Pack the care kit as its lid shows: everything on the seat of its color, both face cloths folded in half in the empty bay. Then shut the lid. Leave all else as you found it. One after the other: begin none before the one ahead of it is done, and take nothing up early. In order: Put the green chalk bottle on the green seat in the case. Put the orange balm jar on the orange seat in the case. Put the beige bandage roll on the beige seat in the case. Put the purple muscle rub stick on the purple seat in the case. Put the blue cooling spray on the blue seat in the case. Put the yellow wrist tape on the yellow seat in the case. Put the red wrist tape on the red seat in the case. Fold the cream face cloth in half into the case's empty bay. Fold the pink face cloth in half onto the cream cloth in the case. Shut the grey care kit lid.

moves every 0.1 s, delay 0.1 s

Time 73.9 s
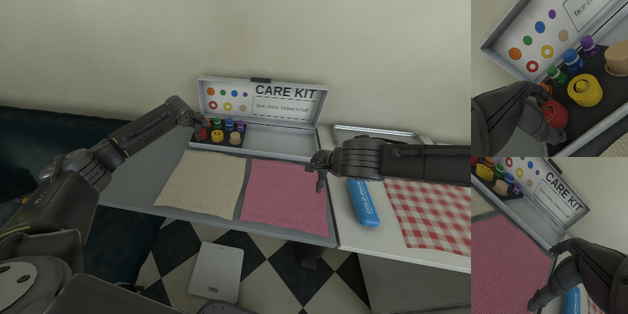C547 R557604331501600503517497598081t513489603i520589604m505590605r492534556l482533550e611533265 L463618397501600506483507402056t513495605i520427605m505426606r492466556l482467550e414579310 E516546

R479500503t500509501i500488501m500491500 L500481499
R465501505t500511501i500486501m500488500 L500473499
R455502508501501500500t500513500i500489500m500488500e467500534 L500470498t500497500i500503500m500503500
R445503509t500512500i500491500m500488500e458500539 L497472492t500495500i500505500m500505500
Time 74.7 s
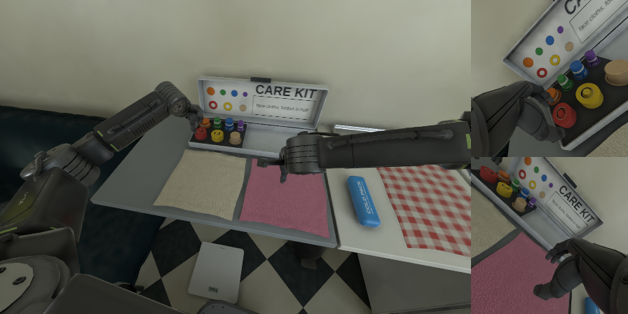C547 R531605336501600503519497598048t513509605i520569606m505570605r492534556l482533550e594532281 L461606391501600507483507402047t513491605i520431605m505431606r492466556l482467550e410575309 E516546

R440503510t500501500i500499500m500499500r499500500l500500499 L479502435t500496500i500502500m500503500
R442504509501501501500m500499500r500500501 L479504434498502500500t500501500i500499500m501500500
R444507509501501500500r500500501l501500501 L479507434498502501500t500501500
R451515508 L481516439t500501500m500499500r500499500
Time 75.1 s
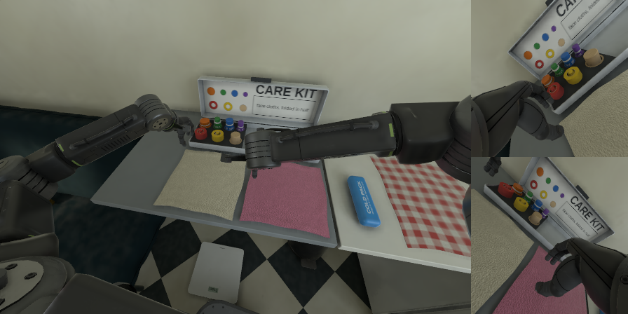C547 R512606340501600503520497598043t513512605i520567606m505567605r491534556l482533549e577535290 L455607372501600506481506402043t513489605i520433605m505433605r492467556l483467550e396572297 E516546

R460524507e464533514 L483524445497501500500
R472528504e478539510 L487528457498501500500
R483527502e487541507 L492527469
R493519500e496528503 L496518482
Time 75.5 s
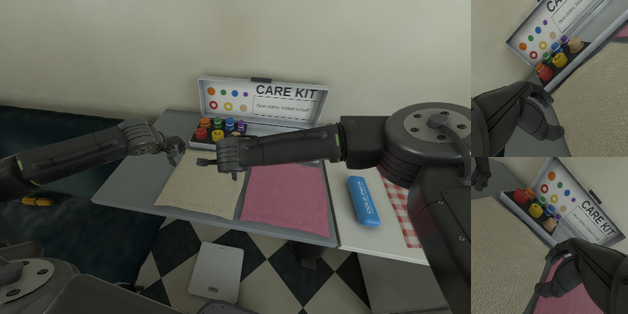C547 R500612342501600503520497598044t513511605i520567606m505567605r492534556l482533550e564543295 L450613357501600504480504402044t513489605i520432605m505433605r492466556l483467550e386566285 E516546

R498510500e499516501 L499510490
hold
hold
Li500501500
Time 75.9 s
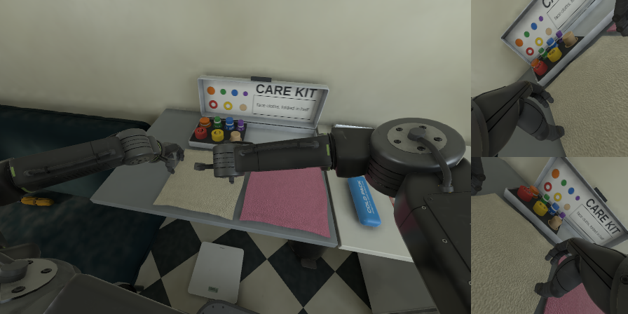C547 R498616342501600503520497598044t513511605i520567606m505567605r492534556l482533550e563549296 L449617352501600504479504402044t513489605i520432605m505433605r492466556l483467550e383564282 E516546

hold
hold
hold
R502499499 L502499499
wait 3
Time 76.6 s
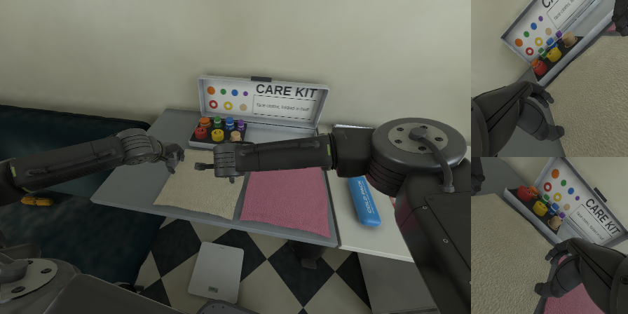C547 R498616342501600503520497598044t513511605i520567606m505567605r492534556l482533550e563549296 L449617352501600504479504402044t513489605i520433605m505433605r492466556l483467550e384565283 E516546

hold
R501508499e500513501 L501506499
R501516499e501524500 L501513500
R501521499e503534499 L501519500
R501522500e502535498 L501520500
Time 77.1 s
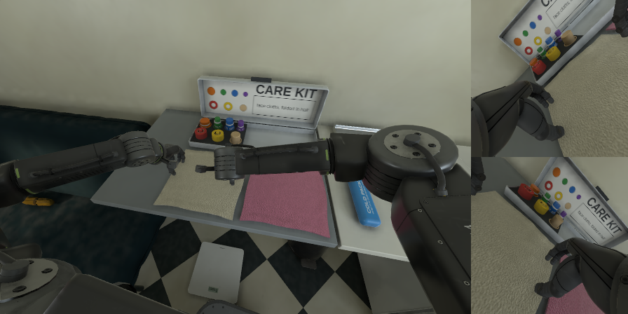C547 R498619342501600503520497598044t513511605i520567606m505567605r492534556l482533550e563553296 L449619353501600504479504402044t513489605i520433605m505433605r492466556l483467550e384565283 E516546

R501518499e500530498 L501517499
R501516498e499523498 L501514499
Re501515498
L500505498
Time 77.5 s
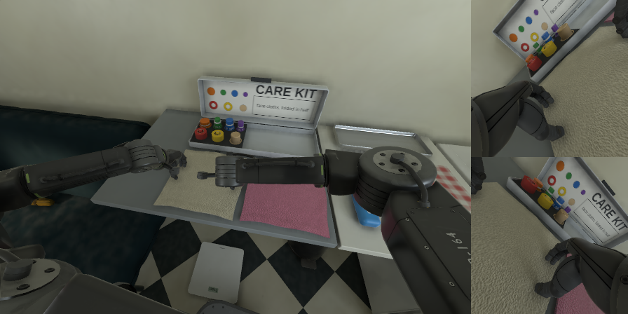C547 R498625342501600503520497598044t513511604i520567606m505567605r492534556l482533550e564563295 L450625353501600504479504402044t513489605i520433605m505433605r492466556l483467550e385568283 E516546

hold
R501505500t500503500i500497500m500497500 Lt500498500i500503500m500503500
Rt500505500i500495500m500495500 Lt500496500i500505500m500505500
Li500505500m500505500
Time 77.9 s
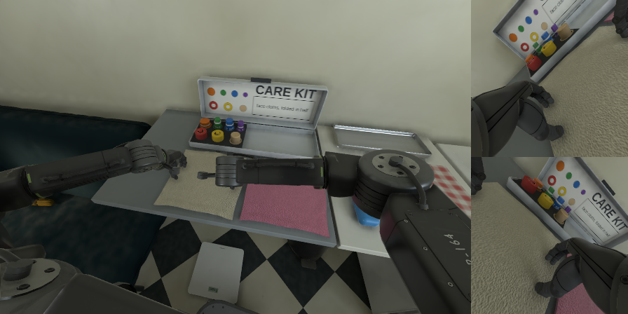C546 R498626343501600503520497598043t513512604i520568606m505567605r492534556l482533550e564564296 L449625353501600503479504402043t512488604i520433605m505432605r492466556l483467550e385568284 E516546

Ri500495500m500495500 Lt500496500i500505500m500505500
Ri500494500m500495500 Lt500496500i500505500m500506500
Rt499500500m500495500 Li500506500
Ri500493499m500495500 Lt501500500i500506499m500506499
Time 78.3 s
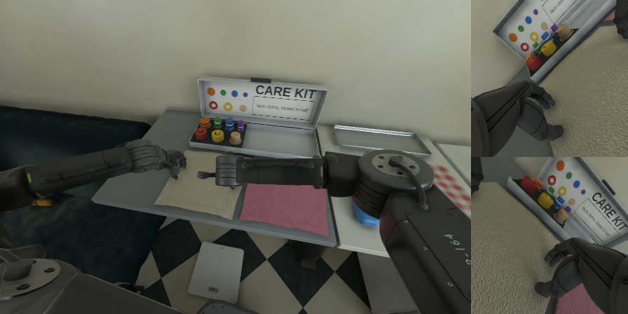C546 R498626343501600503520497598038t513512604i520564606m505561605r492534556l482533550e564564296 L449625353501600503479503402037t512488604i520439606m505437606r492466556l483467550e385568285 E516546

Ri500492499m500495500 Li500506499m500506499
Rt500501500m500494499 Li500506500m500506500
Ri500494500m500494500 Lt500499500m500505500
Ri500494500m500494500 Li499505500m500506499
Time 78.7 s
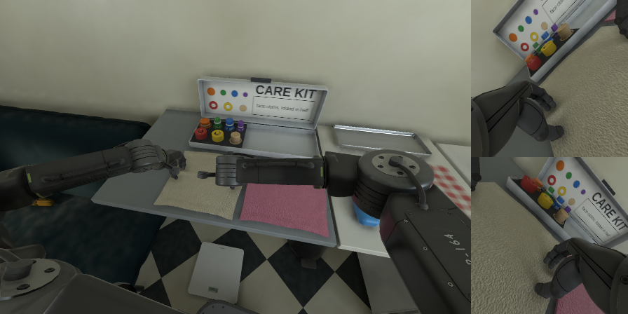C546 R498626343501600503520497598035t513511604i520559605m505557606r492534556l482533550e564564296 L449625353501600503479503402033t512489604i520445605m505441606r492466556l483467550e385568284 E516546

Ri499494500m500494500 Li499507499m500507499
Ri499492499m500493499
R500505498t500507500i499494498m500496498 L500504499i500507500m500506500
Rt500516498i499490497m499492496r500500498l500500498 Lm500506500
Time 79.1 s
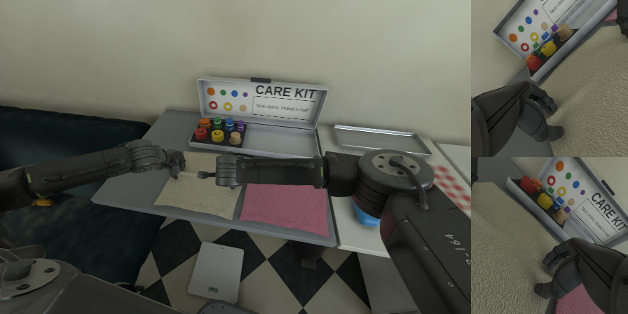C546 R498625343501600504520496598033t513510604i520557606m506554606r492534556l482533550e564564296 L449625353501600504479504402029t512489604i520449605m505446605r492466556l483467550e385568284 E516546

Rt501524496i498488496m499489495 Li500507499
Rt502525495i498489497m499491496r500500497l500500498 Li499509498m500502499
Rt502524495m500494498l501500498
Rt502521495i500495499m500496499r500500498 Li499507499
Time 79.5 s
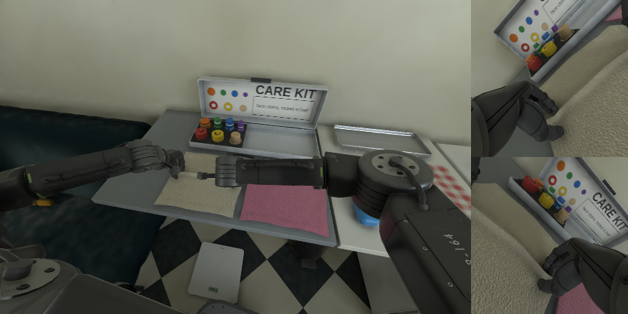C546 R498626343501600503520497598013t512518604i519545603m505543601r492534554l482533548e564564296 L450625354501600504479504402025t513489604i521454606m506448606r492466556l483467550e385569285 E516546

Rt502517495i500495499m500495499r500500498l500500498 Lt501489499i498504498m499505498r500500499l500500499
Rt502518495i499494499m500494499r500500498l500500498 Lt501481497i497507496m499509496r500500497l500500498
Rt502519494i499494498m500493498r500500498 Lt502473494i497510495m499511495
Rt502519494i499493498m499493498r500500498l500500498 Lm500508497r500500498l500500498
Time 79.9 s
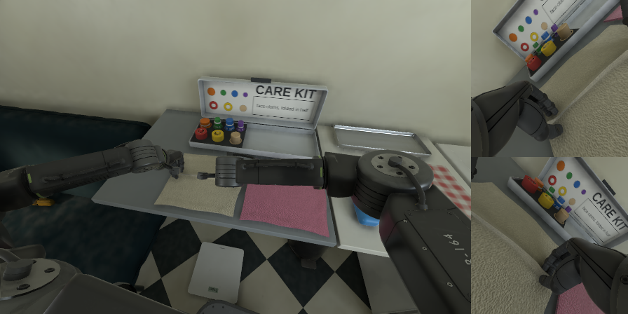C546 R498626343501600503520497598004t513525603i518541603m505541602r492533551l482533545e564565296 L449625353501600503479503402013t512483604i518461603m505455603r492466554l482467549e385569285 E516546

Rt502520493i499493497m499492497r500500498 Lt502480495i498507498m500506499r500500498l500500498
Rt502521493i498493498r500501498l500501499 Li497508497r500500498
Ri498493498l500501499 Lt502481494i497509496m500505499r500500498l501500498
Lt502479494m500505499r500500498
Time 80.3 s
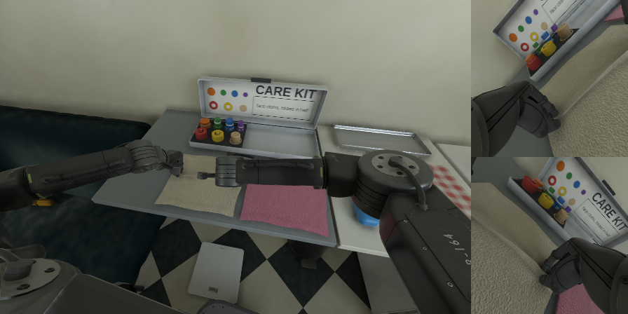C546 R498626343501600503520497598001t512525604i518539604m503538602r492534548l482534544e564565296 L450625353501600504479504402002t513477604i518463604m505462601r492466551l482467547e385569285 E516546

Rt503522493i499492497m501493498r500501499l500501499 Lt502478493m499505498r500500498l500500498
Rm501493497 Lm499505498r500500498
R501498500t502523492e499494501 L501497500t502477493m499506498r500499498l500500498
R500487500t502526491i496492496m498490495r499501499e500480502 L500486500l500499499
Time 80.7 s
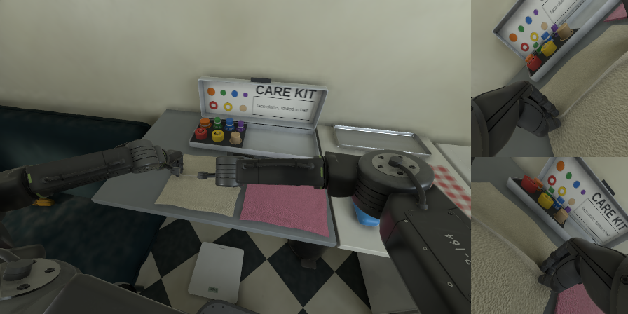C546 R498626343501600503520497598001t514524604i521538604m506537604r492535547l482535543e564564296 L449625353501600504479504402001t513477604i519463604m503464602r492466549l482467544e385569285 E516546

R500471500e499467503 L500471500l500499499
R501454499e500453502 L500454499t502478492m500506496r499499499e498491498
R501442497i496491496e499444499 L501442497t502478492l500499499e497482499
R501438497e498439496 L501438497
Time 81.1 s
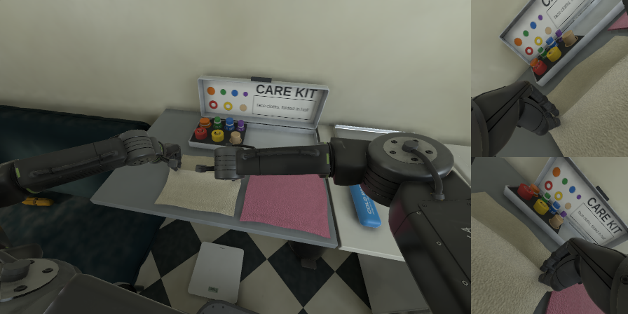C547 R498616342501600503520497598000t514526605i520538604m505538605r491536547l482535543e565556295 L450616353501600504480504402000t513475604i519462604m504464603r492465548l482466543e384566283 E516546

R506439499t502525490i496490495e499435491 L506439498m499507496r500499499
R515443500502500500500i495492496e507440487 L515443500501500499500
R531453501504500499500e522454484 L530454500503500499500
R549467502506500499500i496490495e539471482 L548468501506499499500e527514538
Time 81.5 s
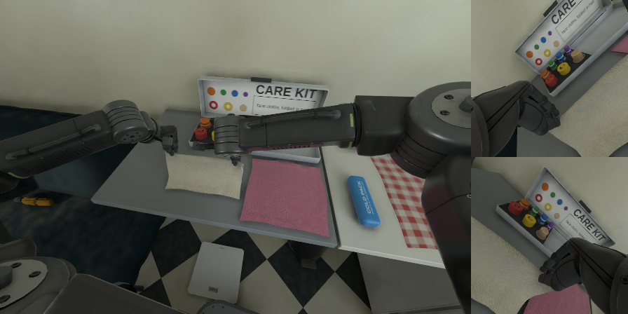C547 R501598343501600505520495598000t514526605i520537604m505537605r491536547l482535543e565536294 L452597353501600504480504402000t513475604i519462604m505464603r491464547l482465543e384562284 E516546

R563480503507499499500i495492496e551484479 L563481501508499499500e536512547
R571488504508499499500e557491476 L572489502509499498500e541496551
R574492503509499498500e558496472 L574491502510499498500e545478550
R574492503509499498500e556499469 L573492502510499498500e548464548
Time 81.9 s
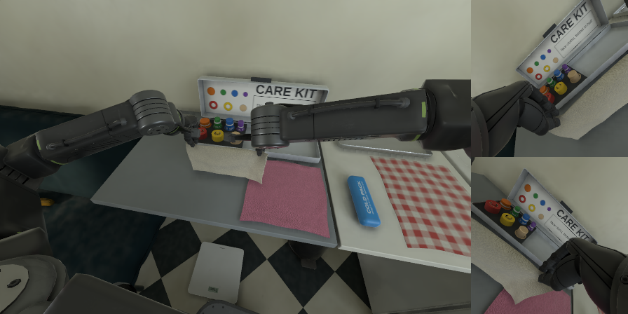C547 R520591345502599513519487597000t514526605i521537604m505537605r491536547l482535543e579528287 L471591354503599512481512403000t513475604i519462604m505464603r492464547l482465543e394565297 E516546

R573493502509499497500e554502466 L572492502510499498500e554457545
R573492503509499498500e552505463 L572492502510499498500e561455541
R572493508509499498500e546508464 L570493507510499498500t502478492e565456535
R569494517510499498500e539511469 L568494516511499498500e568459527
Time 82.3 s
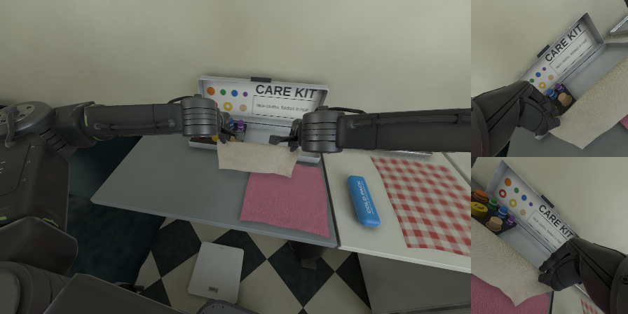C547 R543588347504597523517477596000t514526605i521537604m505537605r491536547l482535543e597528277 L494588356504597522483523404000t513475604i519462604m505464603r492464547l482465543e410553313 E516546

R560496531511500497500e525514481 L559496530511499498500e562469521
R548498545511500497500e510516497 L546498545512500498500e552484515
R534500557511500497500e496518512 L533500557511500498500e539499511
R523501566511500497500e484519524 L522501565511500497500e531509508
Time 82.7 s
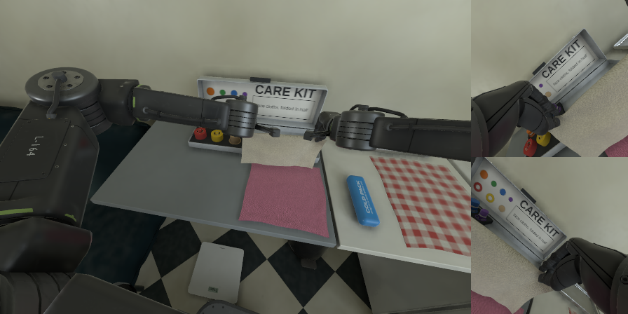C547 R561587358506594534516466593000t514526605i521537604m505538605r491536547l482535543e606532269 L512587367505594534484534407000t513475604i519462604m505464603r492464547l482465543e429542321 E516546

R516502569511500497500e476521530 L515503569511500497500e529514508
R513502571512500498500e470523534 L512503571511500497500e528517506
R511502570512500498500e465526535 L511503571511500498500e531517505
R511502569512500498500e460529536 L510503569511500498500e536521504
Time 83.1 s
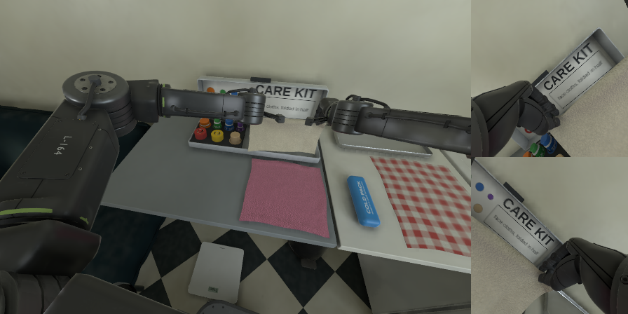C547 R568588380508589544515455588000t514526605i521537604m505538605r491536547l482535543e601537276 L518588389508589544485545412000t513475604i519462604m505463603r492464547l482465543e439544323 E516546

R509502562510500498500e458530533 L509503562510500498500e537520502
R507501551509500498500e459527528 L507504551509500498500
R504500535 L504503535t502478492
R501499519 L501502519
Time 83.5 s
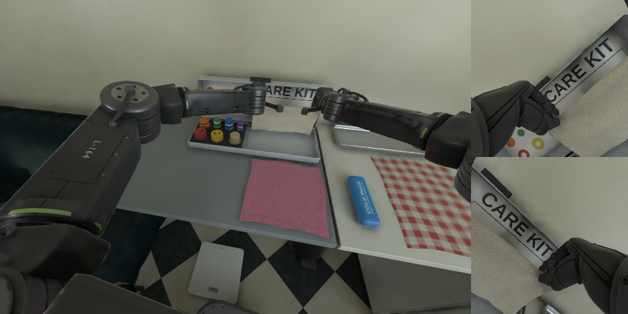C547 R571589400510585553514447583000t514526605i521537604m505538605r491536547l482535543e589545286 L522588408509584553486554417000t513475604i519462604m505463603r492464547l482465543e450549324 E516546

R499498507503500500500 L499501507502500500500
hold
Rt501525490
hold
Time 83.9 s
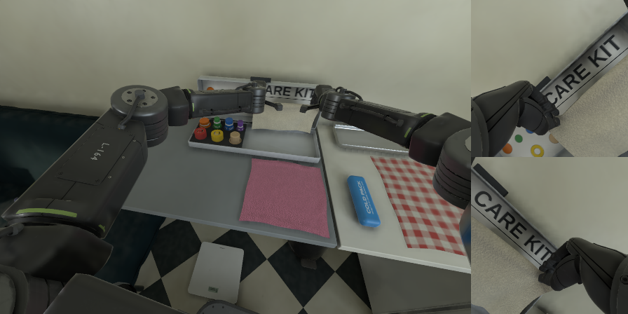C547 R571588403510583555514444582000t514526605i521537604m505538605r491536547l482535543e585548289 L522588412509583555486556418000t513474604i519462604m505463603r492464547l482465543e454551324 E516546

hold
L499499499
R498499498 L498499499
hold
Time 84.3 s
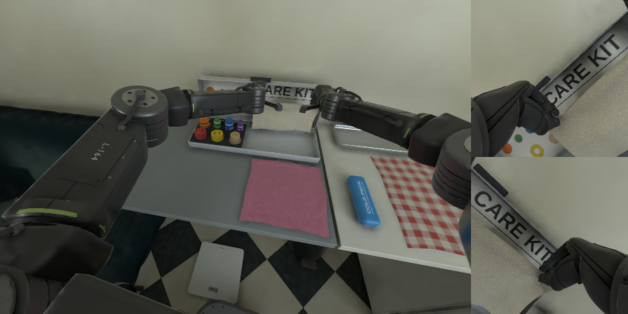C547 R571588404510583555514444582000t514526605i521537604m505538605r491536547l482535543e585548289 L522589412509583555486556418000t513474604i519462604m505463603r492464547l482465543e454551324 E516546

R498499498 L498499499
hold
hold
hold
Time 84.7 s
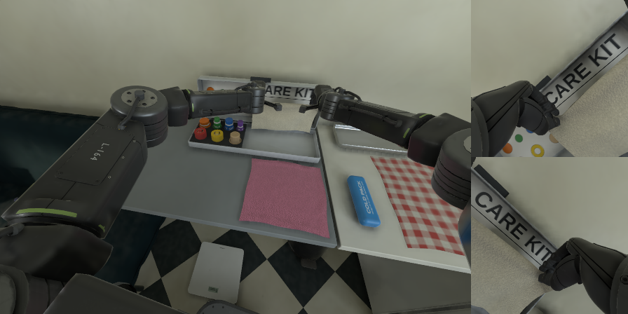C547 R571588404510583555514444582000t514526605i521537604m505538605r491536547l482535543e584548289 L522589412509583555486556418000t513474604i519462604m505463603r492464547l482465543e454551324 E516546

hold
hold
hold
hold
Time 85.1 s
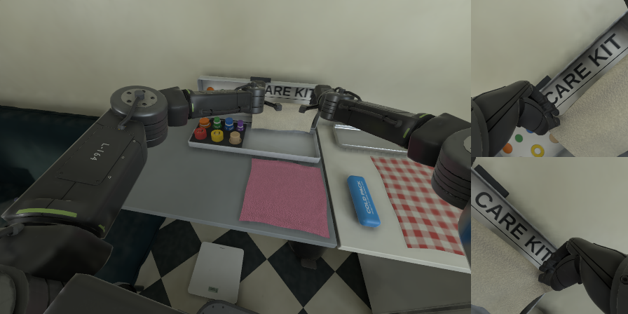C547 R571588404510583555514444582000t514526605i521537604m505538605r491536547l482535543e584548289 L522589412509583555486556418000t513474604i519462604m505463603r492464547l482465543e454551324 E516546

hold
hold
hold
hold
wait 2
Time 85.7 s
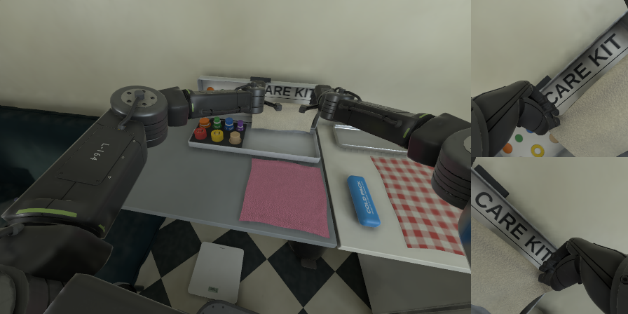C547 R571588404510583555514444582000t514526605i521537604m505538605r491536547l482535543e584548289 L522589412509583555486556418000t513474604i519462604m505463603r492464547l482465543e454551324 E516546

R500508497499500500500 L499508498499500500500
R499517494498500501500 L499517495498500500500
R498524487496500501500 L497524488496500501500
R496525479494500501500 L496525480494500501500
R495524472492500501500 L494524472492500501500e488504501
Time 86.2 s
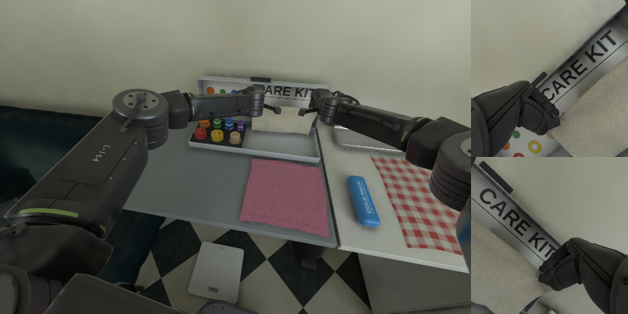C547 R571593402509584554514446583000t514526605i521537604m505538605r491536547l482535543e585550289 L521593411509584554486554417000t513474604i519462604m505463603r492464547l482465543e453553324 E516546

R494523468492500502500 L494523468492500501500e486503500
R494525466491500502500 L494525466491500502500e488503500
R494528466491500502500 L494527466491500502500e487505499
R495530468491500501500 L494530468491500502500e489508499
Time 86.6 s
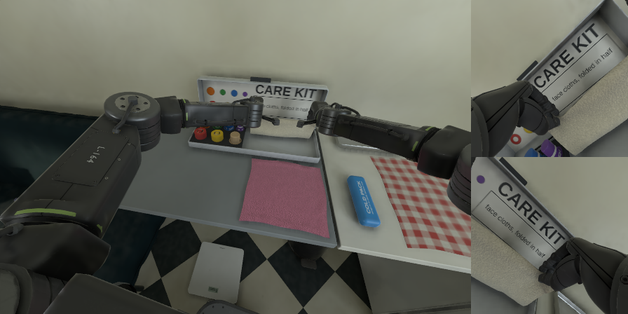C547 R569601393508588546515453587000t514526605i521537604m505538605r491536547l482535543e591550286 L520601402508588546485547413000t513475604i519462604m505463603r492464547l482465543e448554325 E516546

R495531470492500501500e510504494 L494531470492500501500e492509500
R495531472493500501500e508508495 L494531473494500501500
R495531475494500501500e506509496 L495531475495500501500
R496530478495500501500e504510497 L496529478495500501500
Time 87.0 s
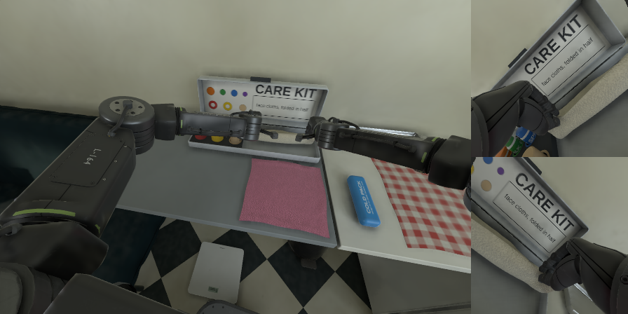C547 R567611384507592538516461591000t514526605i521537604m505538605r491536547l482535543e595551283 L518611392507592538485539409000t513475604i519462604m505463603r492464547l482465543e445557324 E516546

R497527481496500501500 L497527482
R498520488t501519493i497497498m499496496r500500501l500500501 L498520489497500501500t502483494i499504497m499501498r500500501l500500501
R499512495t499507498i499507501m500508500r500499503l501498505 L498513495t500493498i501491502m500490501r500502506l500501503
Rt499499500i500514502m500515501r500498507l500499505 L499506499t500501500i501486501m500484502r500502505l501502506
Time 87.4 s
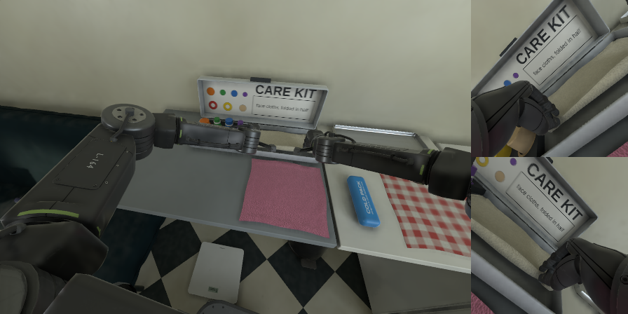C547 R566619378506594534516465592000t514526605i521538604m505538605r491536547l482535543e597555282 L517620387506594535484535408000t513475604i519462604m505463603r492464547l482465543e444561324 E516546

Rt499496500i500514501m500516501r500499504l501499505 Lt499504501i500487501m501484502r500501506l500501504
R500500500i499512499m500512500r500500502l500499503 Li499489500m500490501
Ri499505499m500504500r500500502l501499502 Li499495500m500496500l500500501
Rt500499500i500501500l500500501 Li500499500r500500502l500500501
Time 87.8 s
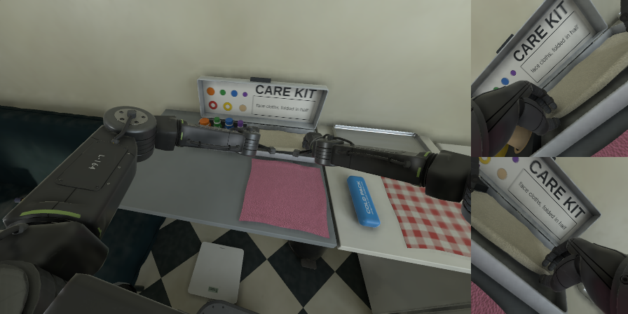C547 R566622377506594534516466593017t513525604i520554605m505555605r491534553l482533549e597556282 L517622386505594534484534407017t513476604i520447605m505445605r492466554l482467548e444562324 E516546

Lm500501500
Rr500500502 Ll501500501
Lt500499500
hold
R500499499 Ll500500501
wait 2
L500499499
hold
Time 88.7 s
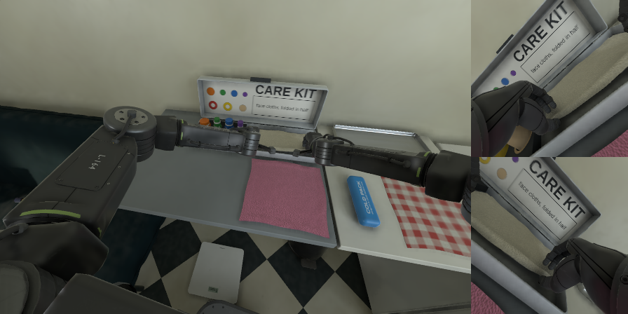C547 R566622378506594534516466593019t513523604i520555605m505555605r491534556l482533550e596556282 L517622386505594534484534407018t512476605i520445605m505446605r492466556l482467550e444562324 E516546

hold
R500499499
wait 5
R499494494 L499494493
R498488489 L498488488
R497477486 L497477486
R497470484499500500500t500497500i500503500m500503500 L497470485499500500500t500502500i500498500m500498500
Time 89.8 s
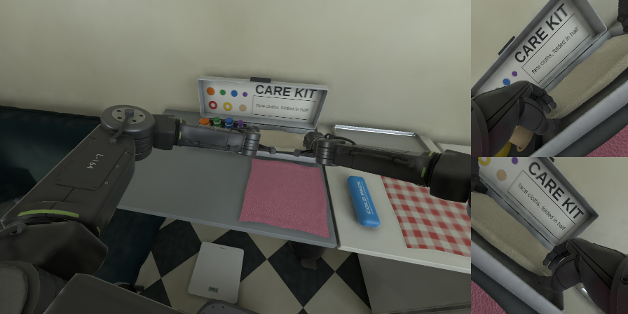C547 R566620376506594534516466593019t513523604i520555605m505555605r491534556l482533550e597555281 L517621385505594534484534407018t512476605i520445605m505446605r492466556l482467550e443561324 E516546

R497469477496500501500t500491500i500509500m500509500e512474489 L497469477496500500500t500508500i500492500m500492500e489480501
R497474466493500501500t500488500i500512500m500512500e514470485 L497474466493500501500t500513500i500487500m500487500e489479500
R497483452488500502500e511479489 L497482453488500502500e489481499
R497491442485500503500e520476477 L497490442485501503500e491486498
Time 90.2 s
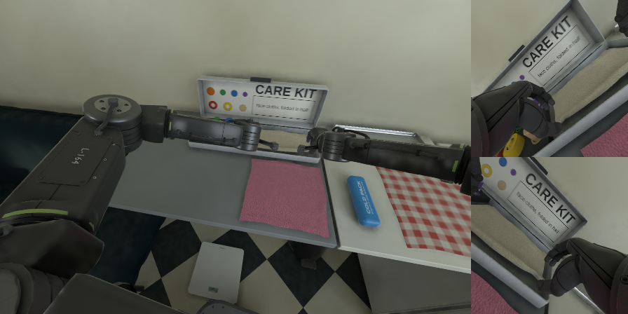C547 R565611368505595530516470594038t513514604i520565605m505565605r491534556l482533550e602547278 L516611377505595530484530406037t512485605i520435606m505436605r492466556l482467550e439555324 E516546

R497500435484500503500e521482475 L497499437484501503500e495485499
R498508433485501503500e520487475 L498507435485502503500e502478500
R498515435486502503500e518495478 L499514438487502503500e510471499
R498520439488502502500e516501480 L499518442489502503500e514474500
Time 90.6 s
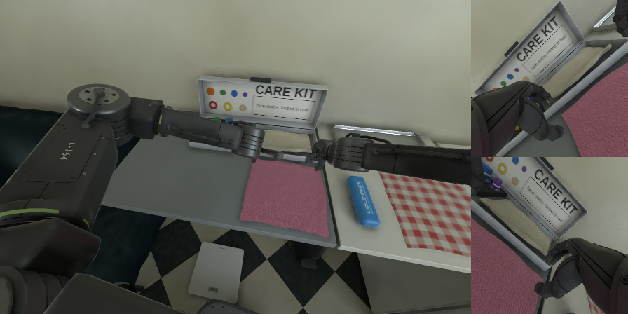C547 R565610351503599517517483597044t513511604i520567605m505568605r491534556l482533550e609541270 L516610360503599516483516403044t512489605i520432605m505432605r492466556l482467550e437550323 E516546

R499519449491502502500e513505484 L499518452491502503500e512485500
R499516460493502501500 L498515463493502502500e509495500
R499510475 L499509477495501501500
R499505487
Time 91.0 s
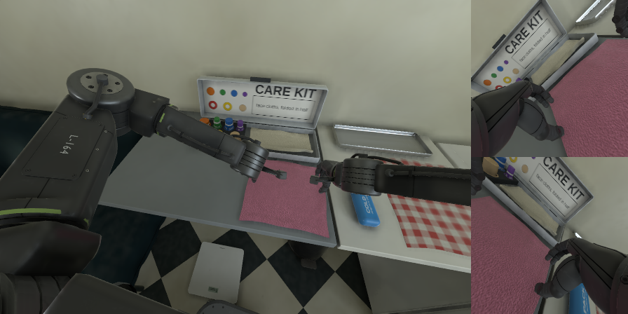C547 R565616334501600506520494598044t513511604i520567605m505568605r491534556l482533550e613541264 L515616344501600506480506402044t512489605i520432605m505432605r492466556l482467550e440543324 E516546

L499501495
hold
hold
hold
R499508499 L499508499
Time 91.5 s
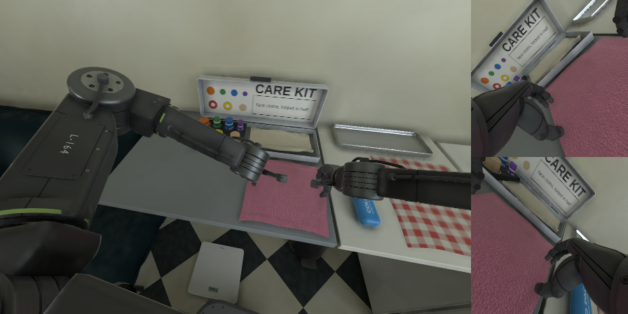C547 R565617330501600504521496598044t513511604i520567605m505568605r491534556l482533550e614542263 L515616340501600503480503402044t512489605i520432605m505432605r492466556l482467550e441543323 E516546

R498515500 L499515500
R498521500 L498521500
R498521500 L499520500
R499518499 L499518499
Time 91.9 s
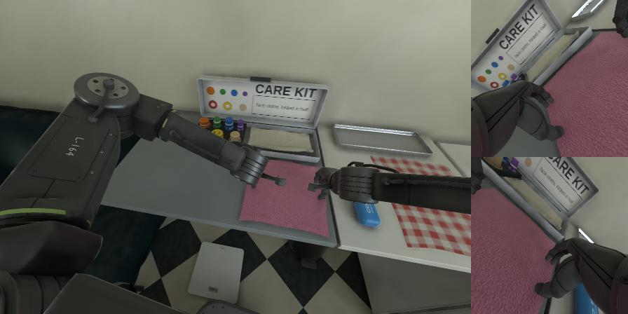C547 R564621331501600504521496598044t513511604i520567605m505568605r491534556l482533550e614544265 L515621341501600503480503402044t512489605i520432605m505432605r492466556l482467550e441545324 E516546

R499514499 L499514499
R500509499 L499509499
L499505499
hold
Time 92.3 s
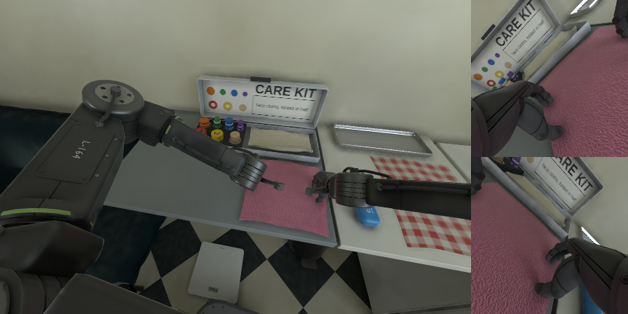C546 R564625331501600504521496598044t513512604i520568605m505568605r491534556l482533550e614547266 L515625341501600503480503402044t512488604i520432605m505432605r492466556l482467550e442549325 E516546

Rt500505500i500495500m500495500 Lt500495500i500505500m500505500
hold
R500504500500500500500i500495500m500495500 Li500505500m500505500
R500504500i500495500m500495500 Li500506500m500505500
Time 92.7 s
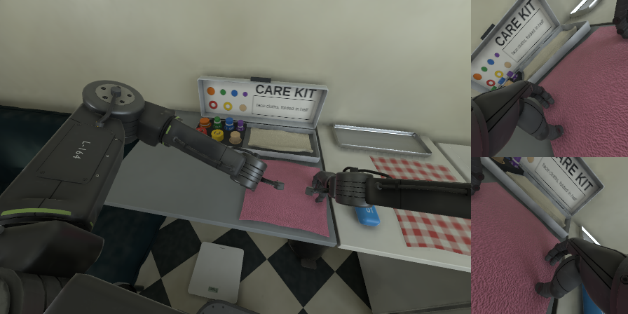C546 R564625331501600503521497598040t512512604i520565605m505565605r491534556l482533550e614547267 L515625341501600503480503402040t512487604i520435606m505435605r492466556l482467550e442549325 E516546

Ri500495500m500495500 Li500506500m500505500
Rt500500501i500494500m500495500 Lt500499500i500506500m500506500
Ri500494500m500494500 Lt501500500i499507500m500506500
Ri500493499m500494499 Li499507499m500506499
